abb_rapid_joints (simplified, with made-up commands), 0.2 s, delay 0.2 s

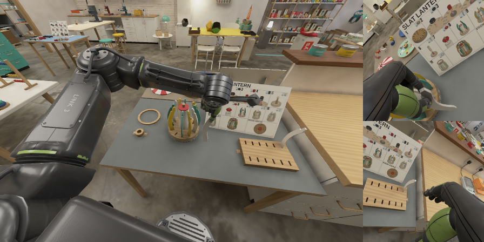R joints -4 102 44 129 93 -93 58, 351 -342 1196, 1 0 -100, 97 -25 1, 96, tips 15 -12 123, 21 106 124, 4 106 125, -13 107 122, -28 104 102. L joints 106 19 -99 106 66 -84 94, 491 9 1046, 1 1 -100, -100 -9 -1, 0, tips 15 -37 124, 16 -53 125, 7 -45 63, -10 -42 56, -22 -42 51. Torso joints 438. Base. Head 17 46. Camera 100 21 1409, 67 21 -72, 30 -96 0
T_ROB_R: MoveAbsJ [-4.3,102.3,44.2,128.7,92.8,-92.8,58.4], v10, fine, tool0;
T_ROB_R: g_MoveTo 96.0;
T_ROB_R: Set_thumb [15.0,-12.1,123.1];
T_ROB_R: Set_index [21.1,105.7,124.2];
T_ROB_R: Set_middle [4.0,106.3,125.3];
T_ROB_R: Set_ring [-12.5,106.7,121.6];
T_ROB_R: Set_little [-28.1,104.4,102.2];
T_ROB_L: MoveAbsJ [105.9,19.0,-99.3,105.8,65.6,-83.8,94.3], v10, fine, tool0;
T_ROB_L: g_MoveTo 0.0;
T_ROB_L: Set_thumb [14.9,-36.8,123.8];
T_ROB_L: Set_index [16.5,-52.6,125.3];
T_ROB_L: Set_middle [6.7,-44.8,63.2];
T_ROB_L: Set_ring [-10.4,-42.3,55.8];
T_ROB_L: Set_little [-22.1,-42.2,50.8];
Set_torso [438.0];
Set_base [0.0,0.0,0.0];
Set_head [17.2,45.8];

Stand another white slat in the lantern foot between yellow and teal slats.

T_ROB_R: Set_thumb [14.9,-12.0,123.1];
T_ROB_L: MoveAbsJ [107.1,25.5,-100.1,115.0,68.1,-95.1,111.0], v300, fine, tool0;
T_ROB_L: Set_thumb [16.0,-47.5,120.5];
T_ROB_L: Set_index [18.3,-41.5,120.9];
T_ROB_L: Set_middle [6.7,-44.7,63.0];
T_ROB_L: Set_ring [-10.6,-42.5,55.7];
T_ROB_L: Set_little [-21.5,-41.8,51.0];
Set_base [0.0,-0.1,0.0];
Set_head [17.1,45.8];
